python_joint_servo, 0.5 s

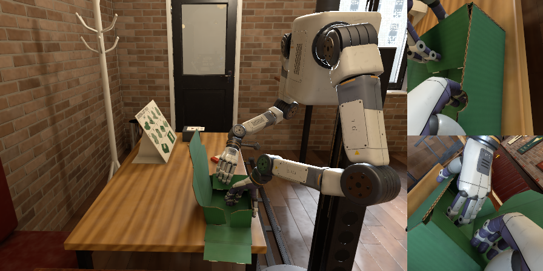R joints -10 30 -32 102 69 -39 -82, 344 -64 867, 29 25 -92, 8 96 28, 47, tips 16 16 124, 21 79 126, 4 77 125, -12 74 122, -28 76 109. L joints -7 30 -55 108 -8 -50 6, 287 74 822, 14 25 -96, -58 80 12, 96, tips 16 8 123, 22 -107 124, 4 -106 125, -12 -106 122, -29 -104 102. Torso joints 906. Base. Camera 416 941 1413, 2 -94 -33, -100 -2 0
right.servo_j([-0.168, 0.518, -0.557, 1.782, 1.197, -0.685, -1.433])
right.gripper.move(0.047)
right.move_thumb(0.016, 0.016, 0.124)
right.move_index(0.021, 0.079, 0.126)
right.move_middle(0.004, 0.077, 0.125)
right.move_ring(-0.012, 0.074, 0.122)
right.move_little(-0.028, 0.076, 0.109)
left.servo_j([-0.123, 0.516, -0.966, 1.881, -0.134, -0.880, 0.103])
left.gripper.move(0.096)
left.move_thumb(0.016, 0.008, 0.123)
left.move_index(0.022, -0.107, 0.124)
left.move_middle(0.004, -0.106, 0.125)
left.move_ring(-0.012, -0.106, 0.122)
left.move_little(-0.029, -0.104, 0.102)
torso.move(0.906)
base.move(0.000, 0.000, 0.000)

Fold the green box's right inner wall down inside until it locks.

right.servo_j([-0.174, 0.497, -0.431, 1.594, 1.837, -0.877, -1.881])
right.gripper.move(0.052)
right.move_thumb(0.016, 0.014, 0.124)
right.move_index(0.020, 0.082, 0.126)
right.move_middle(0.004, 0.079, 0.125)
right.move_ring(-0.012, 0.077, 0.122)
right.move_little(-0.028, 0.079, 0.110)
left.servo_j([-0.081, 0.489, -0.991, 1.821, -0.069, -0.945, 0.062])
left.move_thumb(0.015, 0.008, 0.123)
left.move_index(0.022, -0.111, 0.121)
left.move_middle(0.017, -0.117, 0.124)
left.move_ring(-0.012, -0.107, 0.122)
left.move_little(-0.028, -0.105, 0.102)
torso.move(0.905)
